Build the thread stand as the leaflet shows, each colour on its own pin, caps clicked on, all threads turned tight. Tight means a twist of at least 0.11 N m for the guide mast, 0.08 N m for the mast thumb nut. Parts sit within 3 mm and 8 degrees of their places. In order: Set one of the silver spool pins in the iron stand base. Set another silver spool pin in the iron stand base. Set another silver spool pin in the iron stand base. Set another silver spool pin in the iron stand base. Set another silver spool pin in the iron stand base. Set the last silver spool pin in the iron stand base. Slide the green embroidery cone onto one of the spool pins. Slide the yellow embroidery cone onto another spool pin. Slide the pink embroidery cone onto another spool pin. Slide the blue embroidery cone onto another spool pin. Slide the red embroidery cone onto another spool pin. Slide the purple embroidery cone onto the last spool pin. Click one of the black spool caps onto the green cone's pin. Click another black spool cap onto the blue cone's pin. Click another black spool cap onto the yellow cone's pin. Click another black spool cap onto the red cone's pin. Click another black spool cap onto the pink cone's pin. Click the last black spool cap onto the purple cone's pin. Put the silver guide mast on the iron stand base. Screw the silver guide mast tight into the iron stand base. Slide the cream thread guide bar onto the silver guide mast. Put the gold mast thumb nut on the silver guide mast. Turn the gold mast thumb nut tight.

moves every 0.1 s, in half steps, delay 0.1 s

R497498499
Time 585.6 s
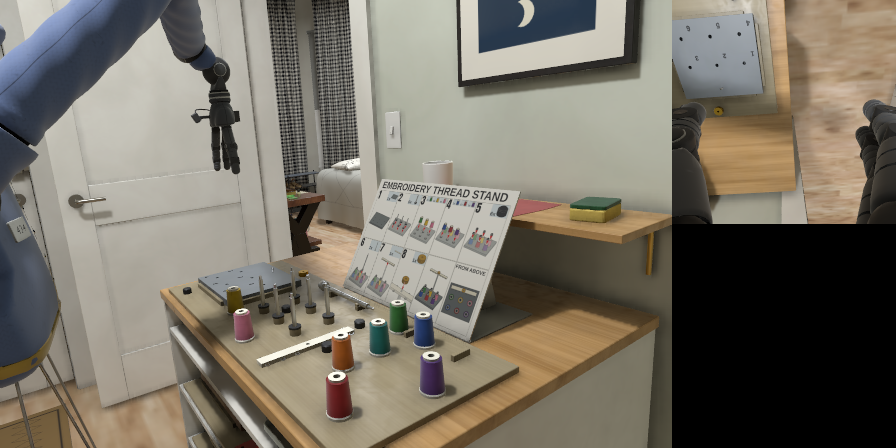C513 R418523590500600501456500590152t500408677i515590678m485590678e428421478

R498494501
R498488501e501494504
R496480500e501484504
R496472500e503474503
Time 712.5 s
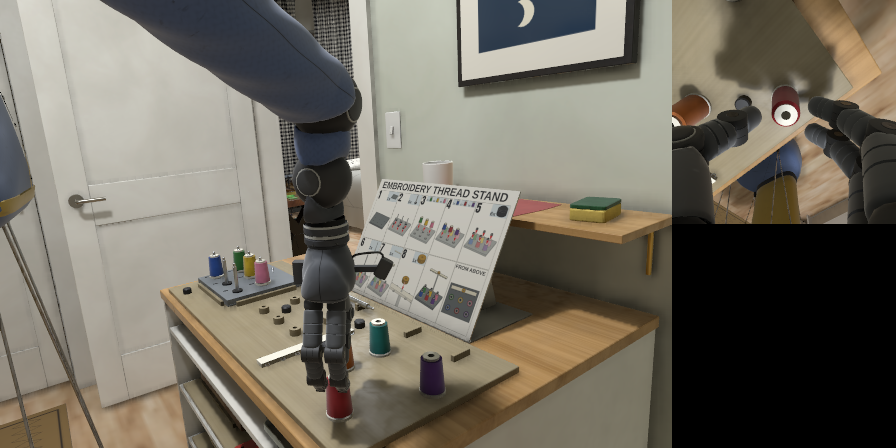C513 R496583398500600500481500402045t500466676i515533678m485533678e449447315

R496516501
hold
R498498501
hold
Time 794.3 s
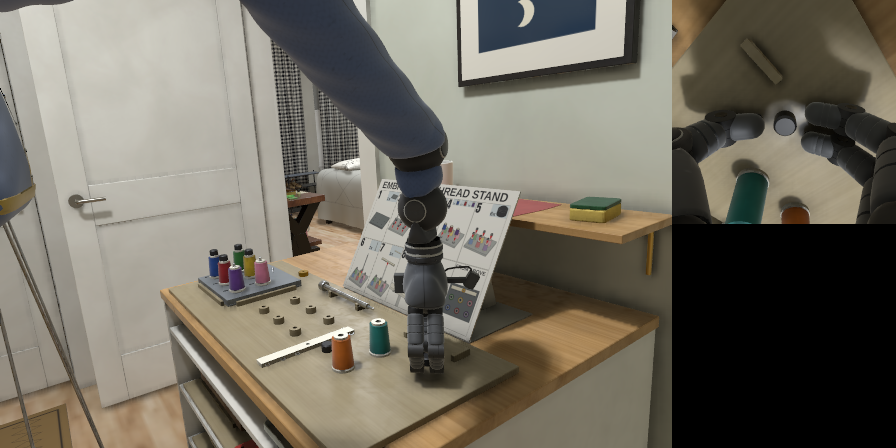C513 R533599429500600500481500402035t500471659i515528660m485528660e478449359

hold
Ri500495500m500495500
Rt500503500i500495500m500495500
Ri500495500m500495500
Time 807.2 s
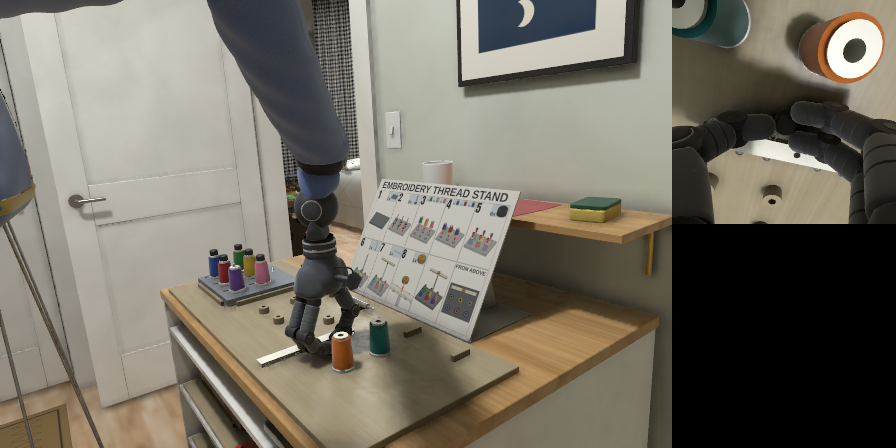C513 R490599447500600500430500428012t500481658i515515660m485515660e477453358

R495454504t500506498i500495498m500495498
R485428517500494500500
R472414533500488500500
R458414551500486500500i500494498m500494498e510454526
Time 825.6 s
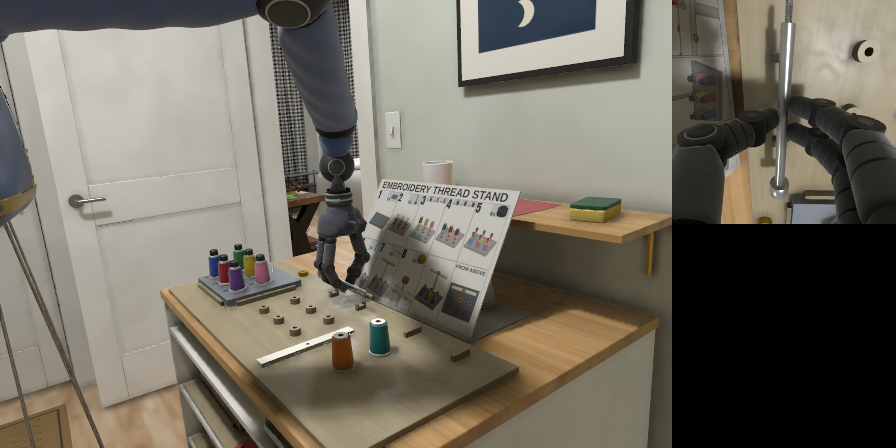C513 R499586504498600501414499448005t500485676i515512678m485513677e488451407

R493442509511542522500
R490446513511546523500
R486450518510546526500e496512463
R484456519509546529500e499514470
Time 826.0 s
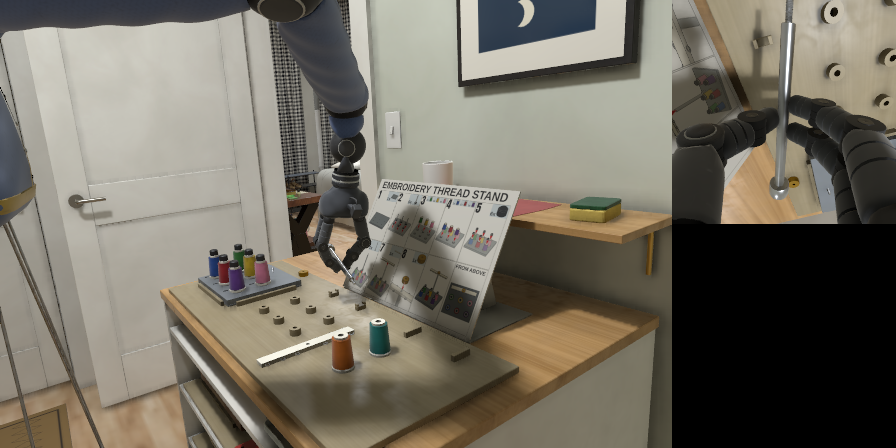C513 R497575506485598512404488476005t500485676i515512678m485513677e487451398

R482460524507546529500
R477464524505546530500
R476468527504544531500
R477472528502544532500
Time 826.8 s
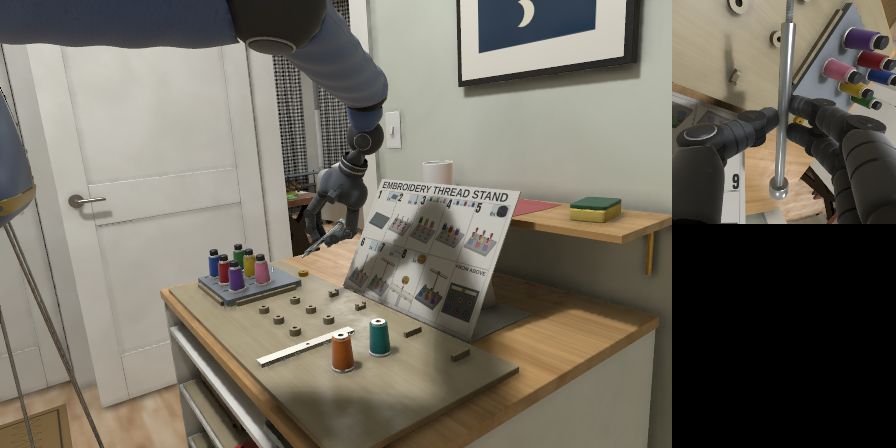C513 R488562517459584534422448535005t500485676i515512678m485513677e485462388

R473484530498540537500e490546487
R473486530496538538500e490546491
R474486532496536538500e488550492
R473490530495534541500e486556493
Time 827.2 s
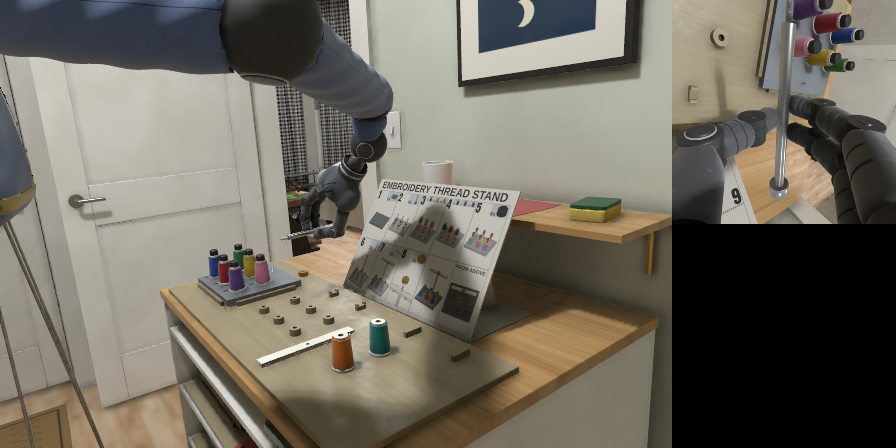C513 R483559523449573545451432555005t500485676i515512678m485513677e483471385

R473490530495534541500e486558493
R472492533493532543500e483562496
R472492533492532544500e484560498
R470494533492530544500
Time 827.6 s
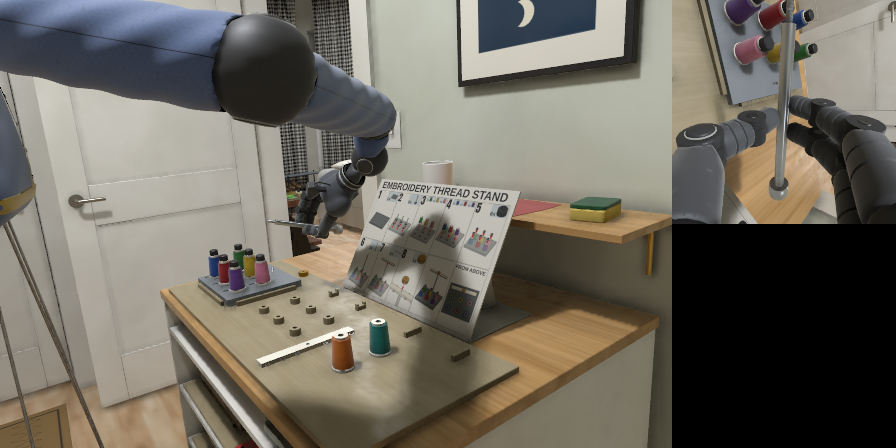C513 R478558530441559555488426566005t500485676i515512678m485513677e481482384

R470494533492528544500
R470494533490526545500
R468494534490526547500
R467496537490524547500
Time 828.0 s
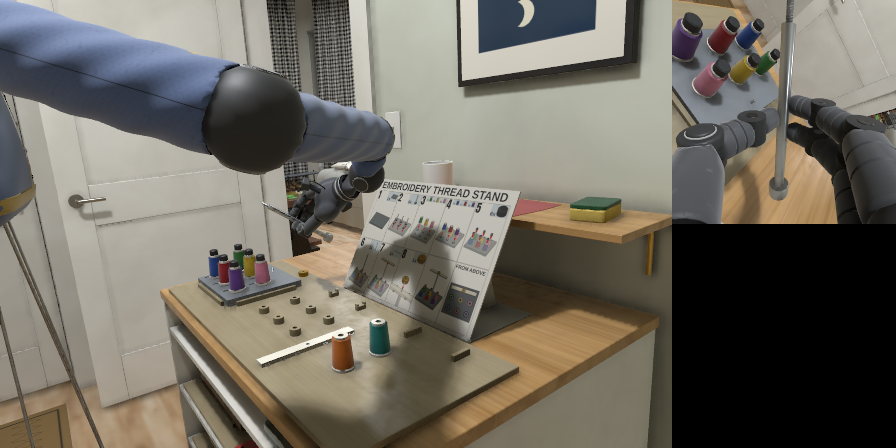C513 R472556537436543563525434571005t500485676i515512678m485512677e477495384

R465498537490522547500
R466498539489520549500
R466500539489520549500
R463498543489518549500
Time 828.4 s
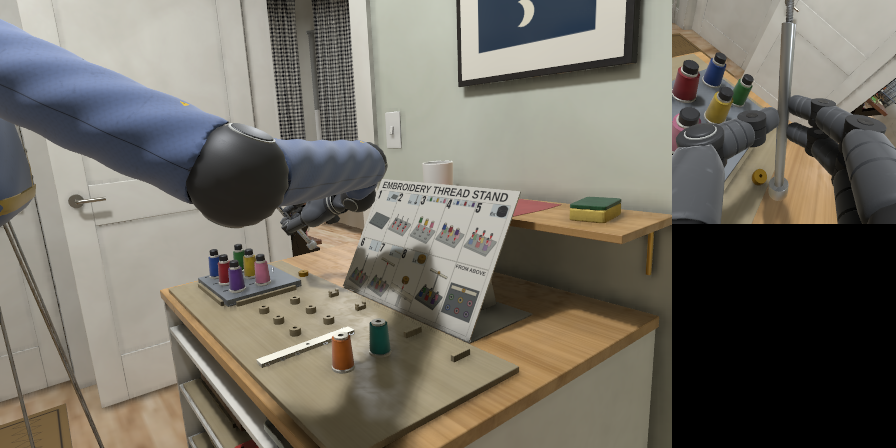C513 R466556545434526571556454569005t500485676i515512678m485513677e470511385

R461500543489516549500e458574519
R458504547488512552500
R460510546489510549500
R467524537493508542500
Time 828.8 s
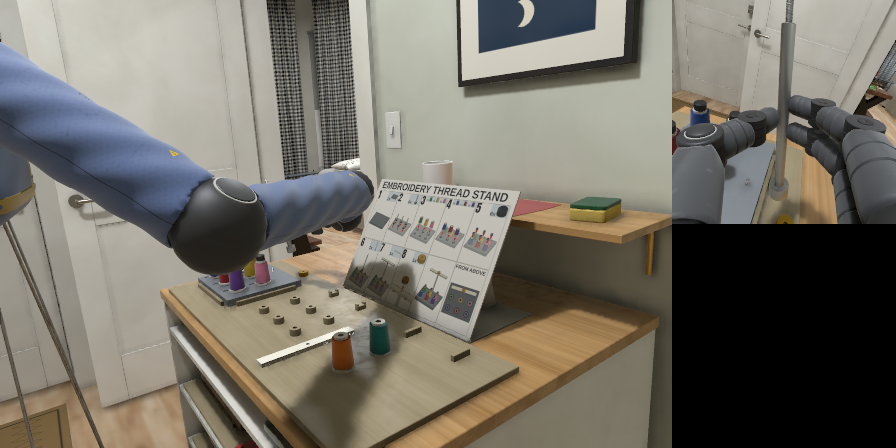C513 R458556554435509576574484565005t500485676i515512678m485513677e461526389

R480534521495506530500
R490524508498504516500
hold
R496498501
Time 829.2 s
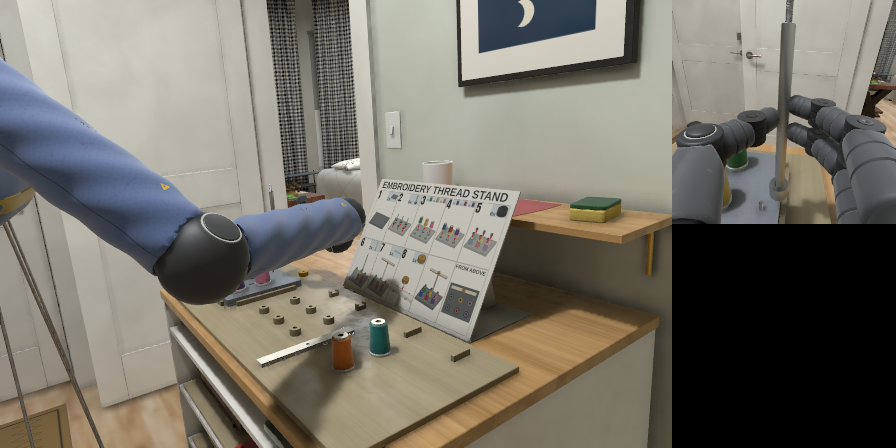C513 R455561558437499578578500563005t500485676i515512678m485513677e454537393

hold
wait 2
R496498500
R494500496
R491502493
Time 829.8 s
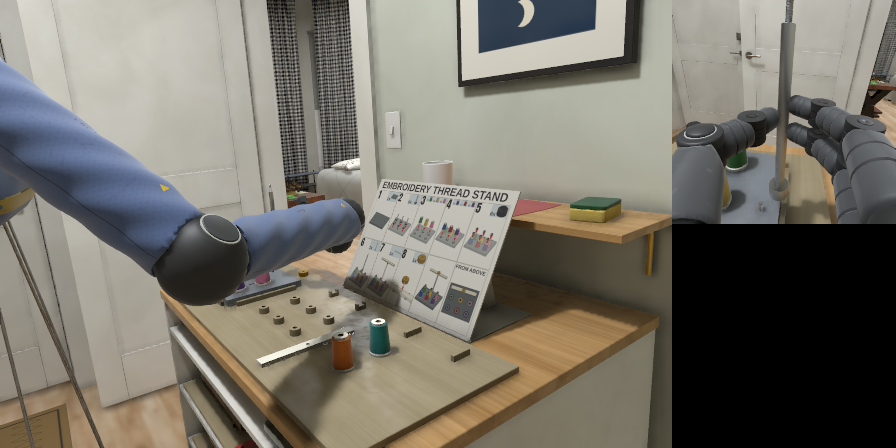C513 R455562558437500578578500563005t500485676i515512678m485513677e453538393

R489502494
R489502494
R489502494
R489502494
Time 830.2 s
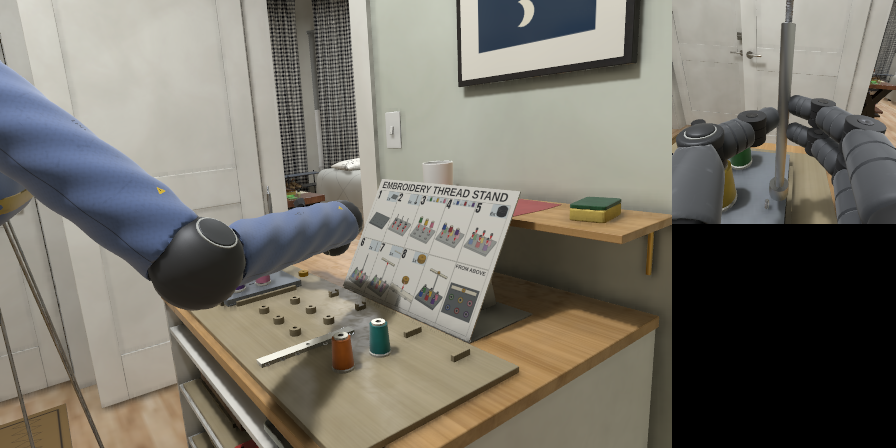C513 R453563556437500578578500563005t500485676i515512678m485513677e452538391

R489502494
R489502494
R491502493
R491504495
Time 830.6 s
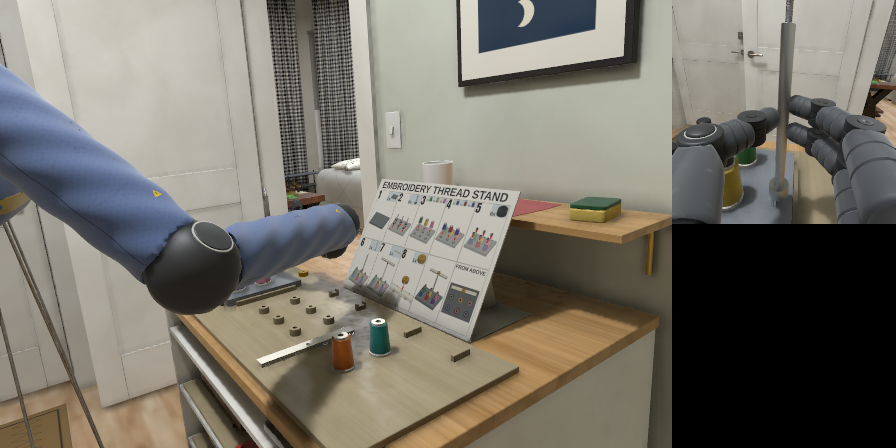C513 R451564555437500578578500563005t500485676i515512678m485513677e451539390

R495506498
R496508500
R498510501
R496510501
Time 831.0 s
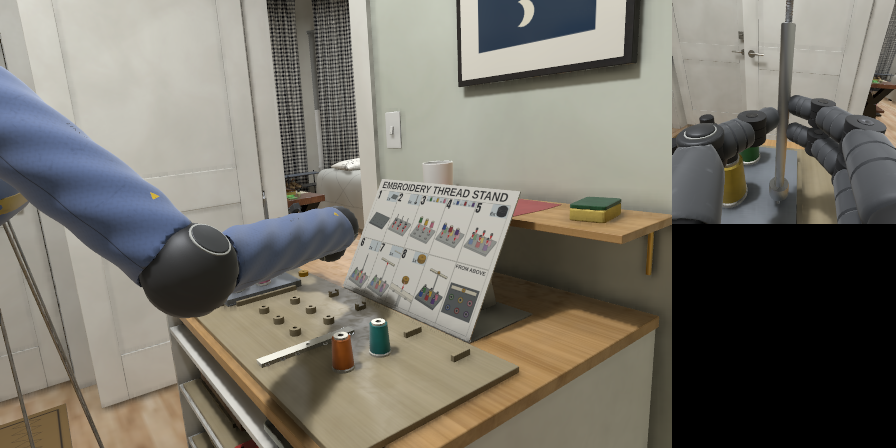C513 R451565554437500578578500563005t500485676i515512678m485513677e451540389

R496508501
R496508500
R497508499
R498510501
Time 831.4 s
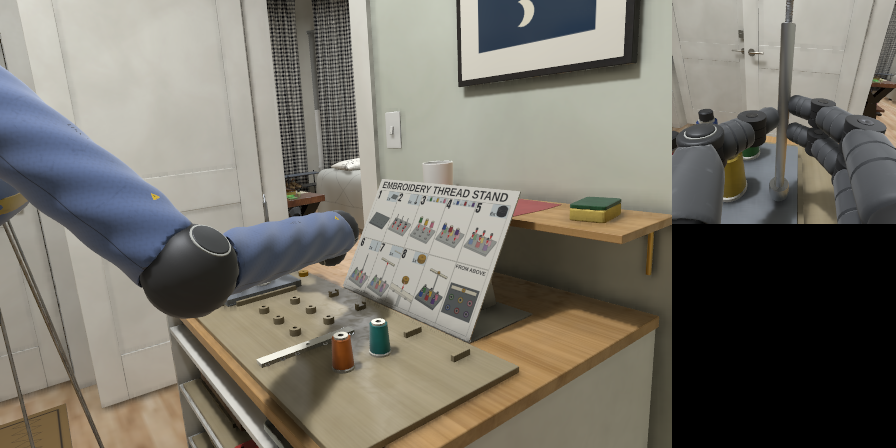C513 R451568554437500578578500563005t500485676i515512678m485513677e450540390

R496508501
R496496501
Rt500521490i500480491m500482492
hold
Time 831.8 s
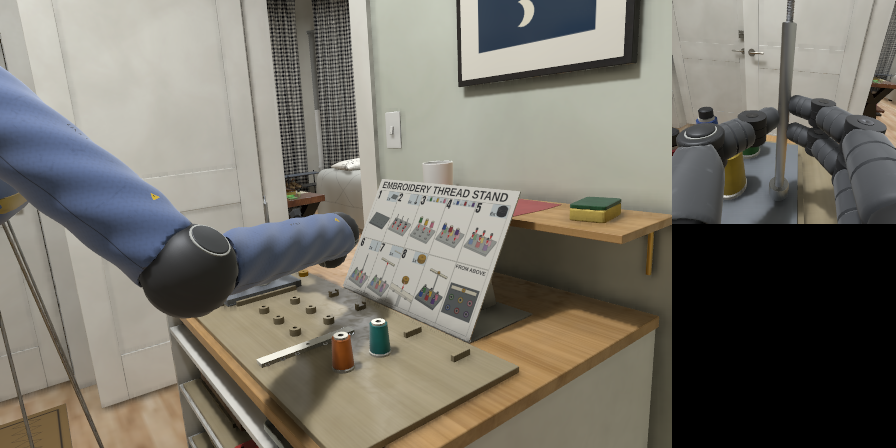C513 R451568554437499578578500563005t500485676i515513678m485513677e450540390

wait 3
Rt500512496i500489496m500490496
Rt500501500i500499500m500499500
Rt500499500i500501500m500501500
Rt500498500i500503500m500503500
Rt500497499i500503499m500503499
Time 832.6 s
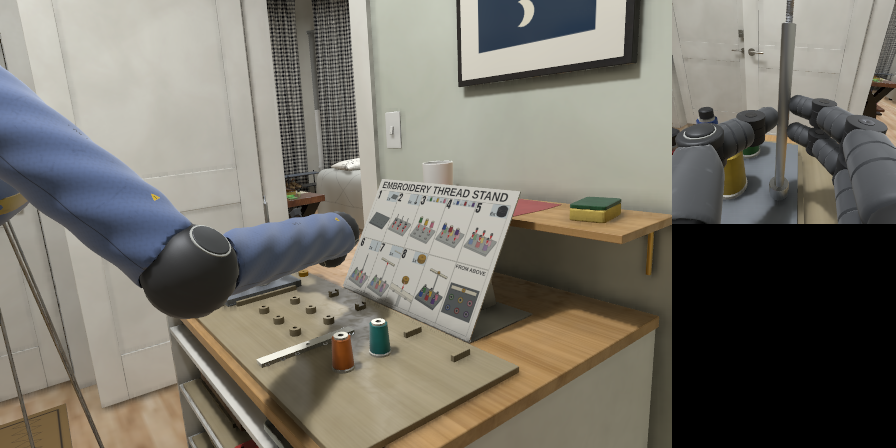C513 R451568554437500578578500563009t500483677i515514678m485514678e450540390

R496498501t500494500i500507500m500506500
Rt500494500
Rt500497500
Rt500499500i500502500m500502500
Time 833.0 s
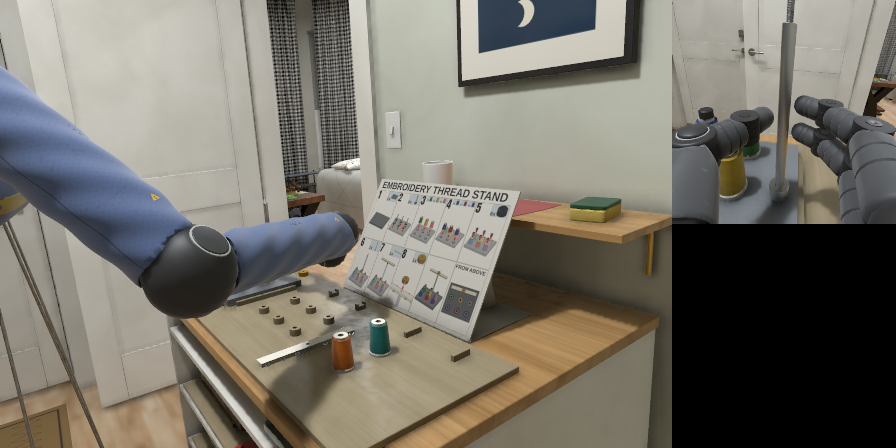C513 R451568554437500578578500563020t500477676i515520678m485520678e450540390

hold
R502496495m500501500
R512494482
R524488467
R533478457
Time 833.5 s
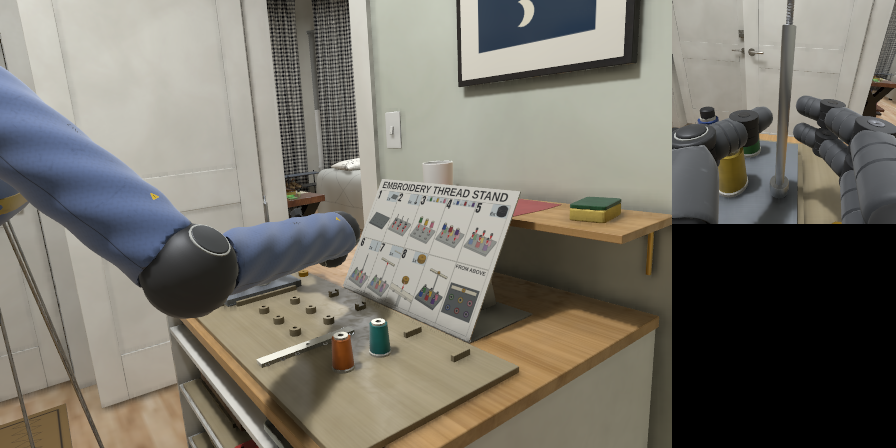C513 R452568552437500578578500563022t500477676i515521678m485521678e451540389

R530470462509496484500
R516462481528486452500
R504460499547478428500
R500460504556474418500e577394527
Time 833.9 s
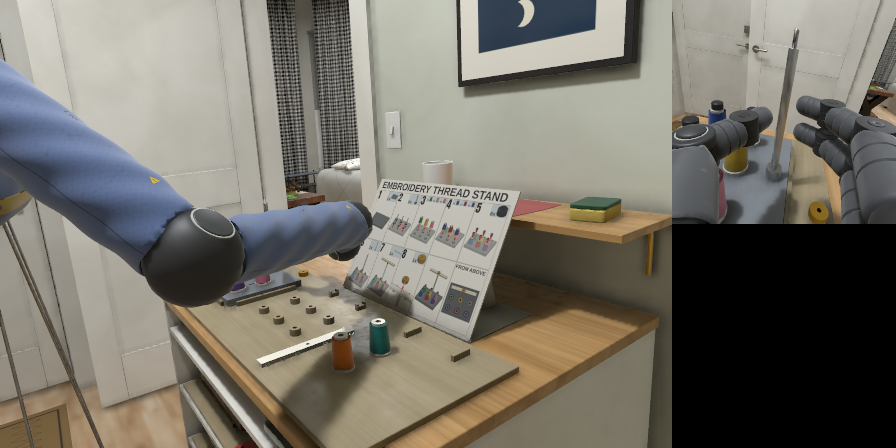C513 R458563545435502576574483565022t500477676i515521678m485521678e456532384

R499462503556472420500e576390528
R498462501557470422500e571386532
R497466503557466422500
R499464503560464423500
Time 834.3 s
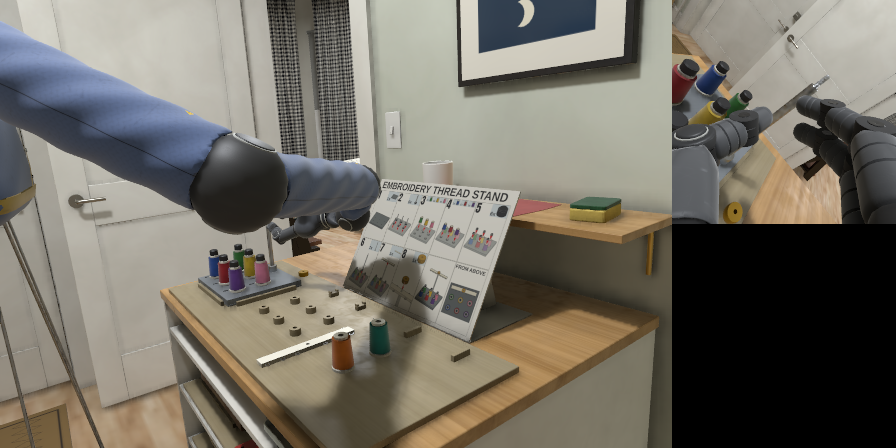C513 R458556546426514565535424556022t500477676i515521678m485521678e471511389

R497468503559462425500
R497468503559458427500
R498468505558456430500
R498468505558452430500
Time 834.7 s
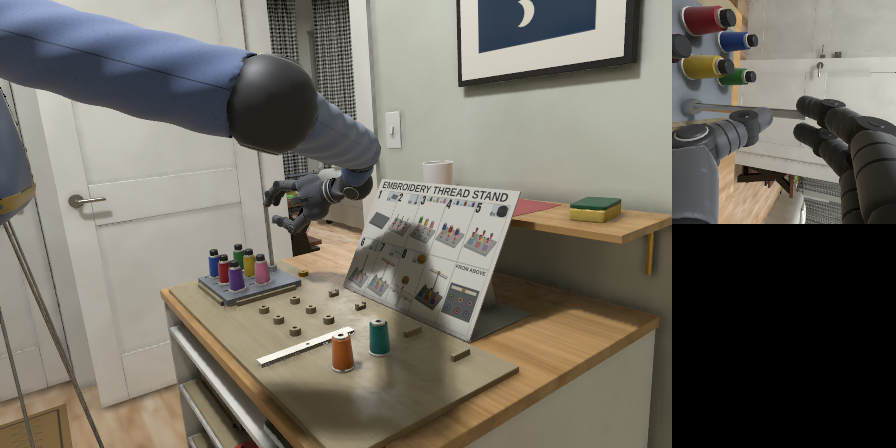C513 R457550546421530554476405518022t500477676i515521678m485521678e481488397

R495468504557448432500
R495466504558446434500e525370552
R493468505556442435500
R493468505555440438500
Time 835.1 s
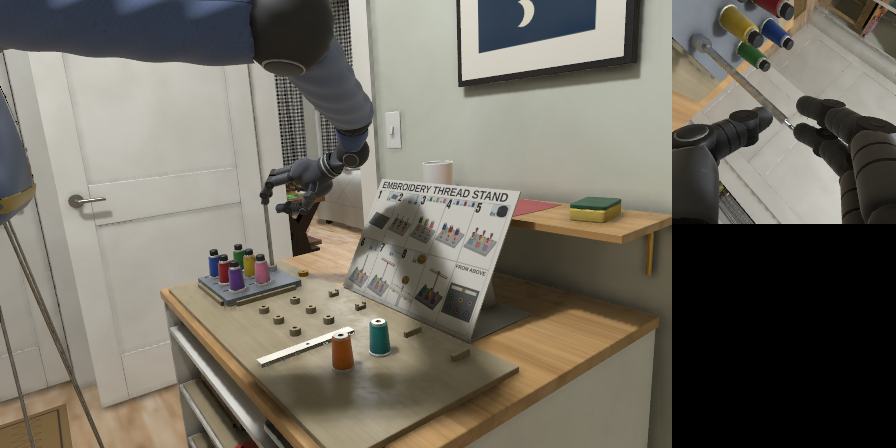C513 R457544546423548542438431464022t500477676i515521678m485521678e487463406

R493470505551436439500
R491470506550434442500
R492468507548430442500
R492470507544426444500
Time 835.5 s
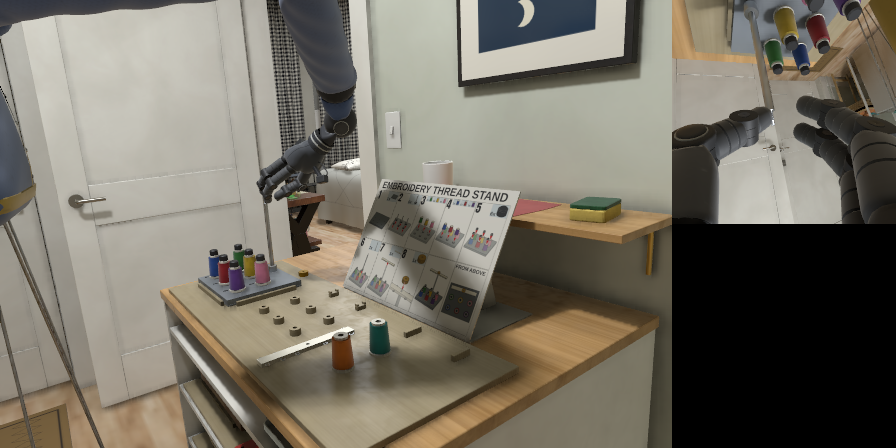C513 R457539547431566531446482418022t500477676i515521678m485521678e488437416

R490468508541424445500e472372571
R488468509538420449500e464372572
R485470512534418450500e455378578
R484472515530416450500e447382583
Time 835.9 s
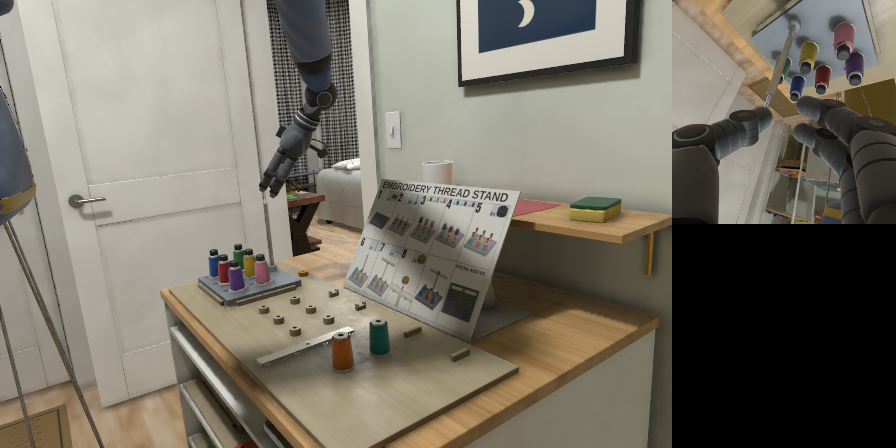C513 R456534548446582520498523403022t500477676i515521678m485521678e482411429

R481476518526414451500
R478482521520410453500e449422583
R475494523515410456500e462462577
R474504525509408458500e453462587
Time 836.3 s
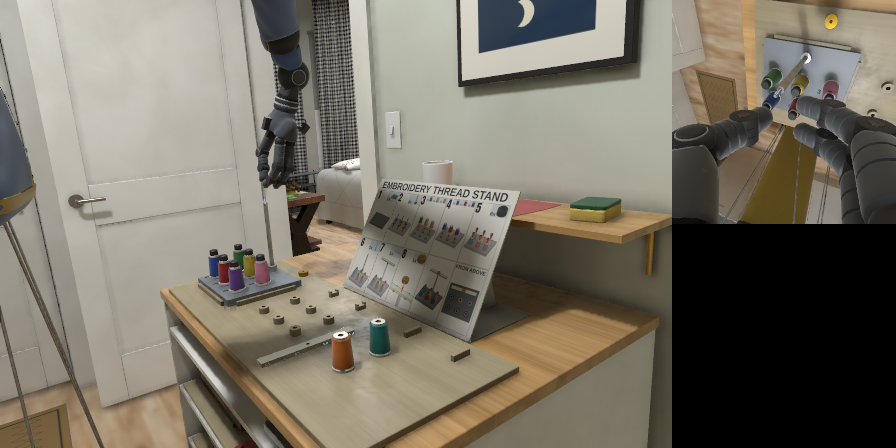C513 R453529551468594510563529428022t500477676i515521678m485521678e471389446

R476514522505408459500e448466596
R479520519500410461500e446472597
R484522513496428469500e454482580
R491512506498462484500
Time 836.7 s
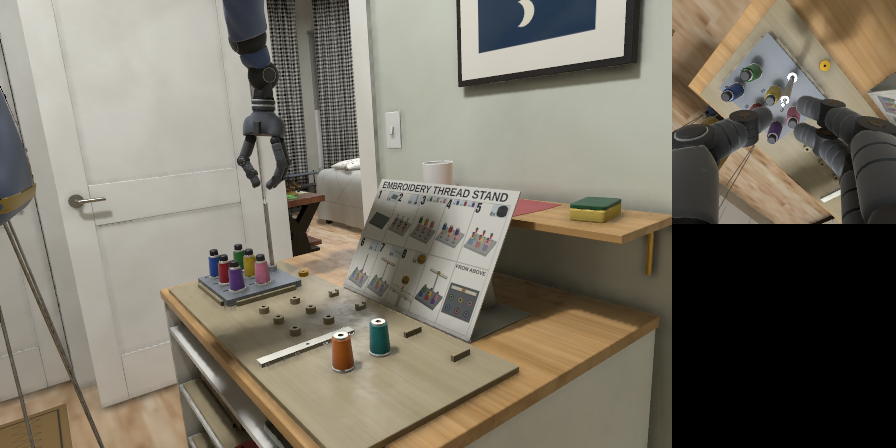C513 R449533555493600502599507485022t500477676i515521678m485521678e461382463

hold
R499498498499500498500
hold
hold
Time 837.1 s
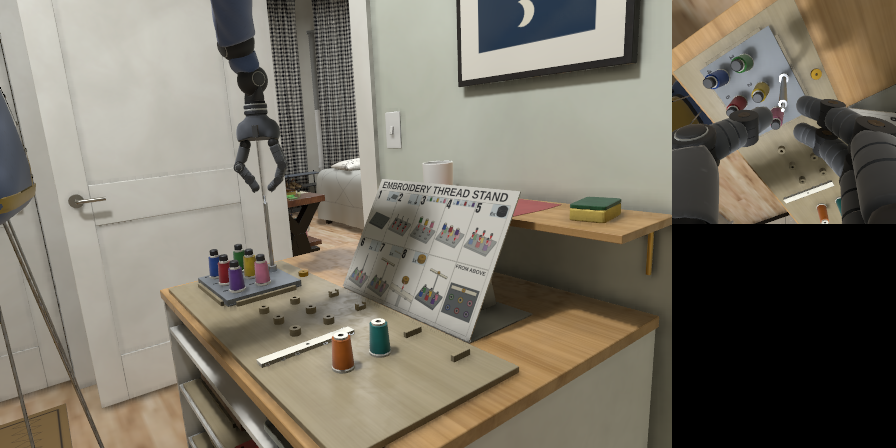C513 R449534556500600500600500502022t500477676i515521678m485521678e457380469

R497504499500486500500i500499500
R498508494500472500500t500505499i500495499m500496499
R499510492500464500500t500503500i500497500m500497500
R500510494500464500500t500505499i500496499m500496499
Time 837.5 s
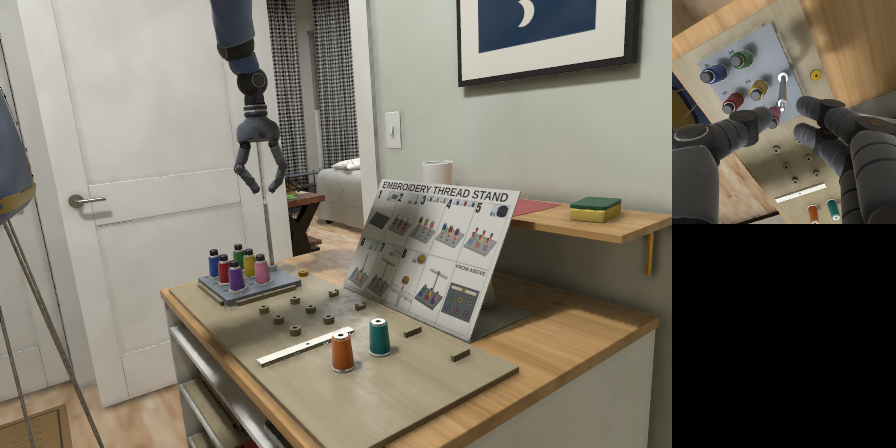C513 R449535555500600500599500512021t500478676i515520678m485521678e457379470

R500512494500464500500t500510496i500492497m500492497
R499516496500468500500t500501500i500498500m500499500
R496532501500480500500t500497501i500502501m500502501
R496550501500492500500t500494503
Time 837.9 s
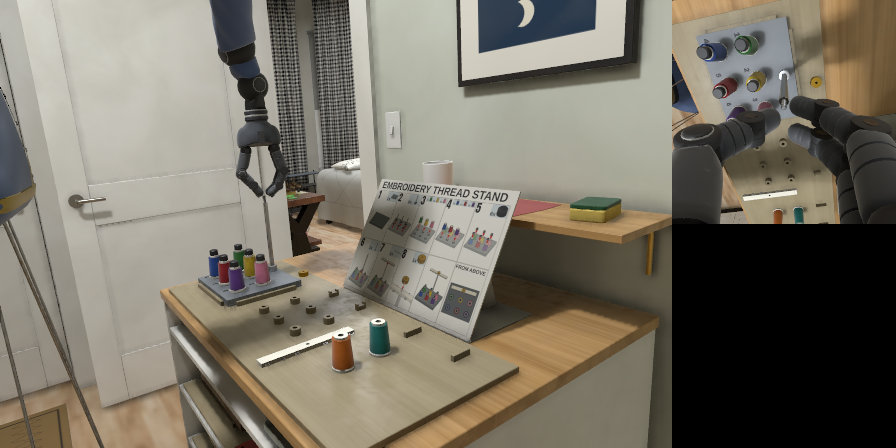C513 R449539554500600500593500537006t500486674i515514676m485514676e456379471

R496550501
R498534501
R497514499
hold
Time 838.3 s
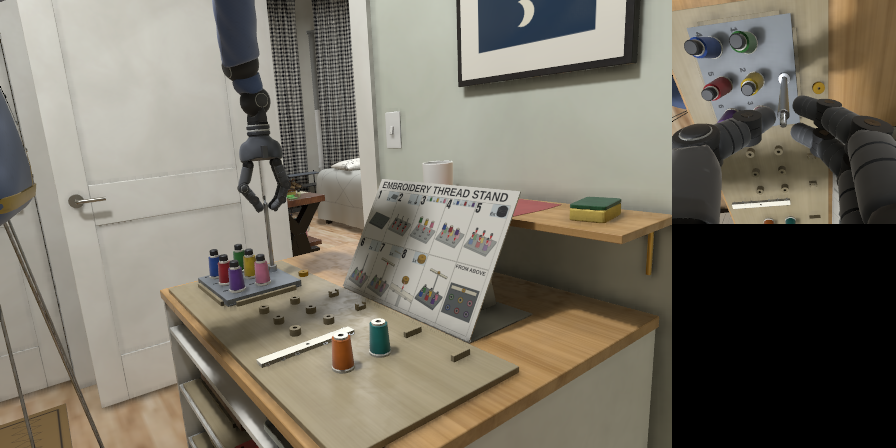C513 R449548554500600500592500540016t500480677i515518678m485518678e458385474

R496498500
hold
hold
hold
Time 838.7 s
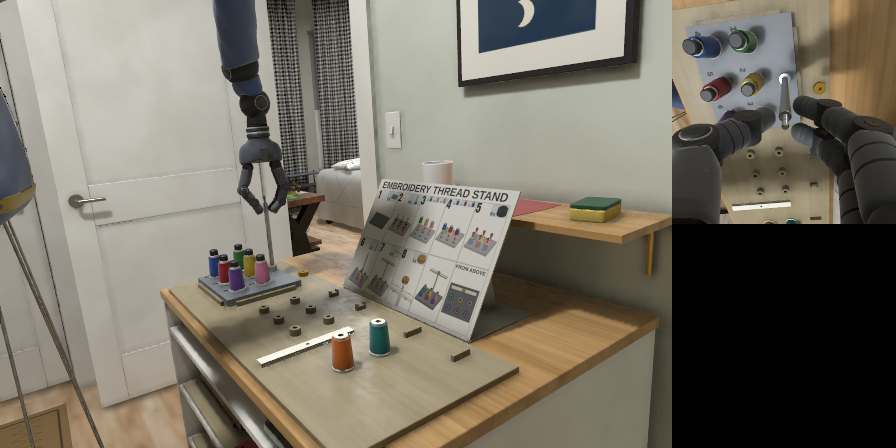C513 R449549554500600500592500540016t500480677i515518678m485518678e458386474

hold
R498498501
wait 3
Rt500505500i500495500m500496500
R498500501
Rt500505500i500495500
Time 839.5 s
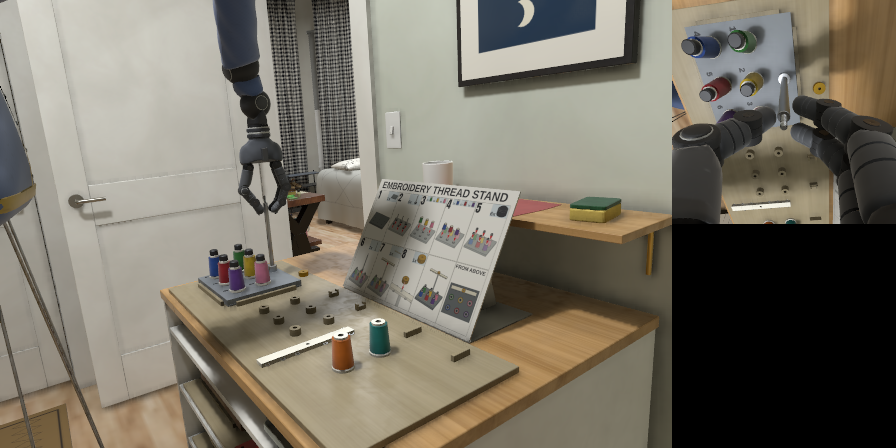C513 R449549554500600500592500540012t500482677i515516678m485517678e458386475

Rt500505500i500495500m500496500
Rt500505500i500495500m500496501
R496498501500506500500t500500499i500499500
R494498502500542500500t500499499i500500499m500495500
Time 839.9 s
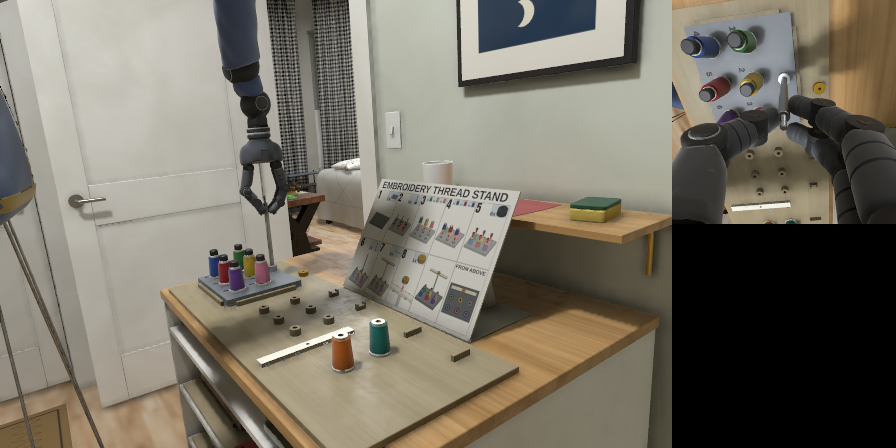C513 R449549554500600500592500540004t500486677i515513679m485513678e458386475

R492498501500582500500t500502499i500498499m500497499e524532484
R490498502499604498500t500511496i500492497m500494497
R490500502499606498500t500520492i500485494m500489494
R491500506499606498500t500525487i500480491m500484492
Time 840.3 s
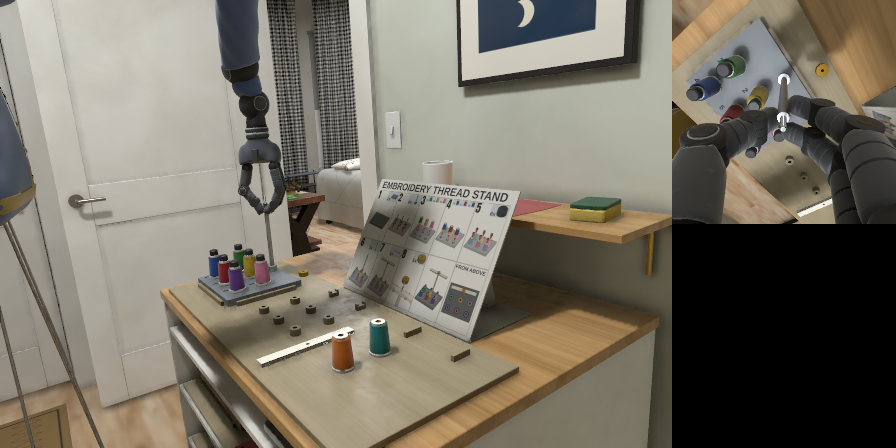C513 R448549554500600500598500483001t500487676i515512678m485508677e462391471

R494498507500608500500t500524488i500480491m500488494
R497498508499608498500t500522489e525542486
R497498508499606498500m500494497
R497498510499606498500
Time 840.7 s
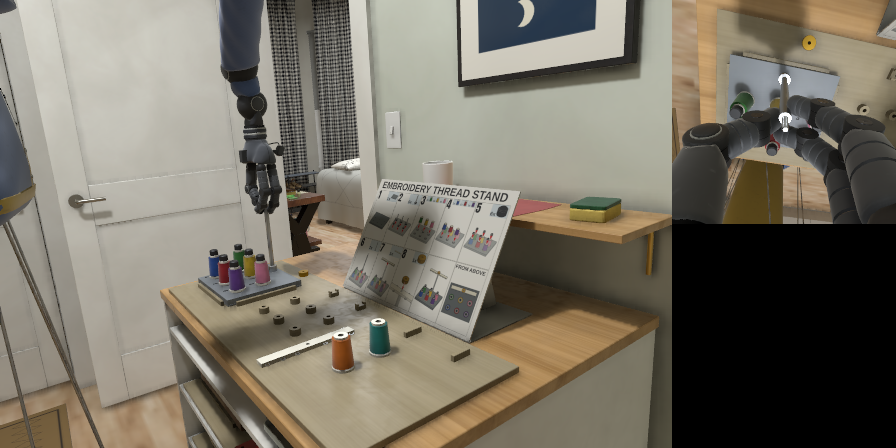C513 R447549555500600500559500419000t500489676i515512678m485500673e468400468

R501498508499608498500i500479491e521544487
R501500508499608498500e518542491
R503500507499608498500e518544491
R505498507500608500500e517544489
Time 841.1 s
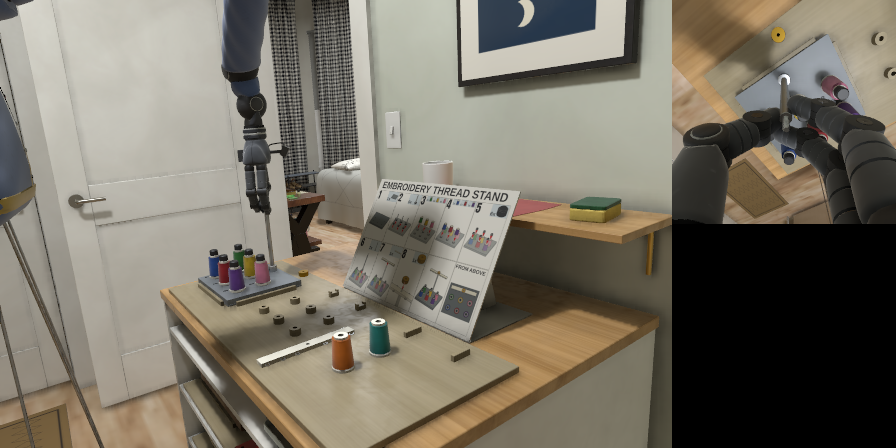C513 R446549557500600500486500401000t500489676i515512678m485500673e472408466

R504500505500608500500e517548489
R506500504499606498500
R505500502499606498500
R505500502499606498500e513544490
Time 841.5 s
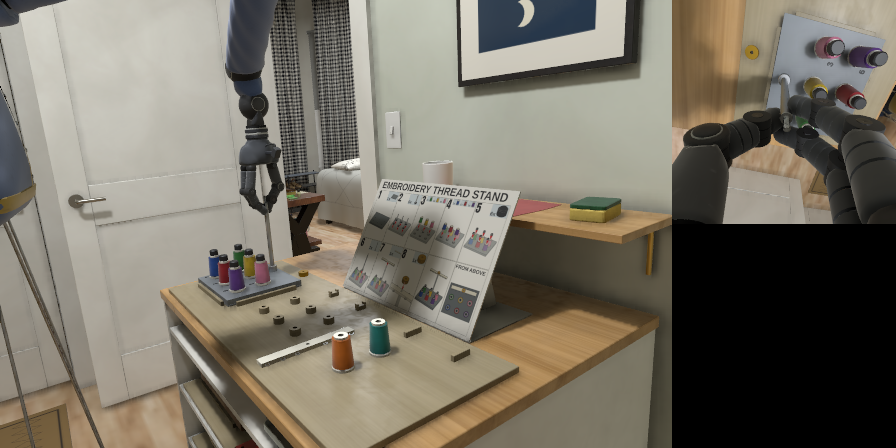C513 R448549558500600500421500439000t500490676i515513678m485500673e475417463

R506500500499606498500
R506500498499604498500e510538492
R504500499499602498500
R503500497499602498500
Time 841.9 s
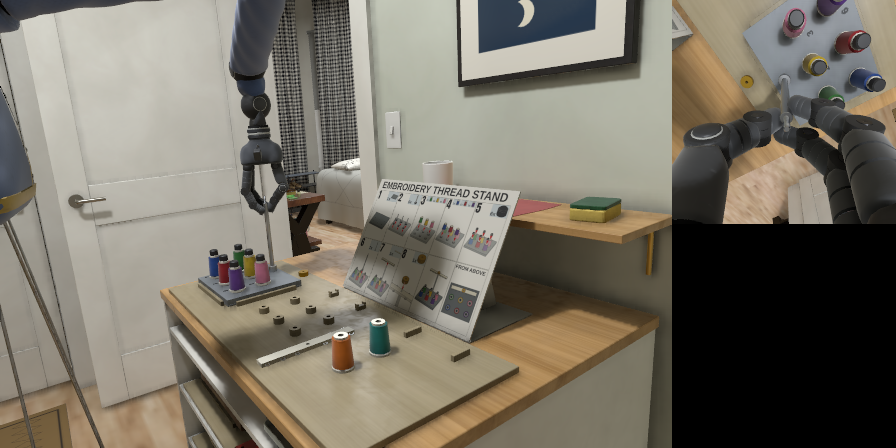C513 R449549558500600500401500510000t500490676i515513678m485500673e478425461

R503500497500602500500e508534488
R502500495500602500500
R500500496499602498500t500520490i500478490
R500500494497602499500
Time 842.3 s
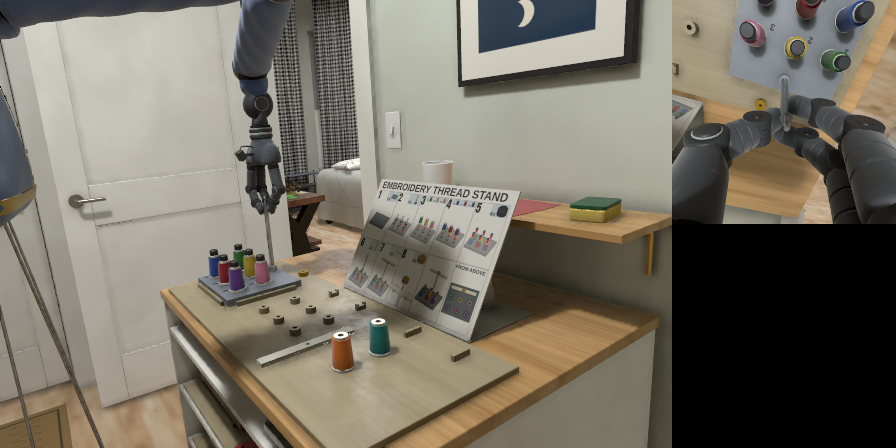C513 R451549557500600501433499574000t500490676i515513678m485500673e480431458

R498500494497602499500e507532491
R496500495499600498500
R496500495499600498500e505524491
R494500496499596498500e501494497
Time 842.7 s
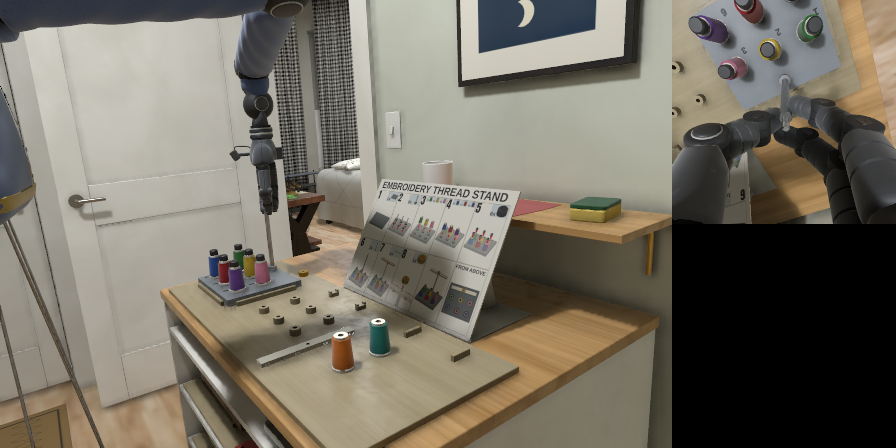C513 R451549556500600500500500600000t500489676i515512678m485500673e481438456

R494500496499592498500e497484503
R492500497497592499500
R493500498498596501500
R493500498500580500500
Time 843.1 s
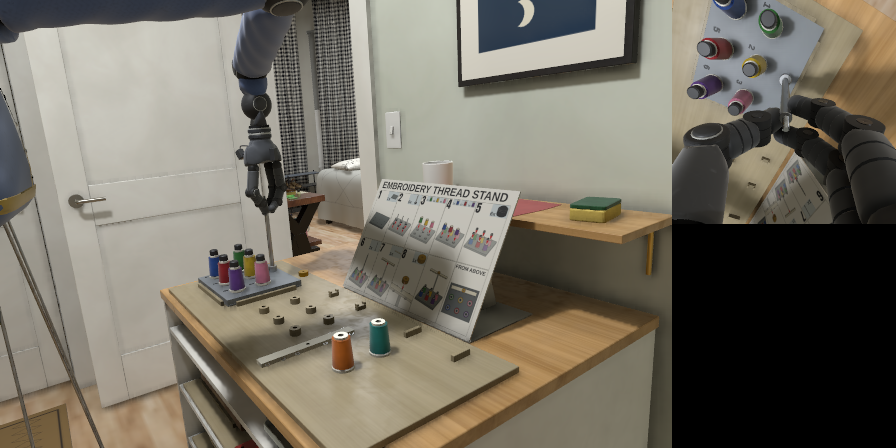C513 R450549554500600500563500578000t500489676i515512678m485500673e481438455

R494500500499542498500
R496500501499512498500
R497500503
hold
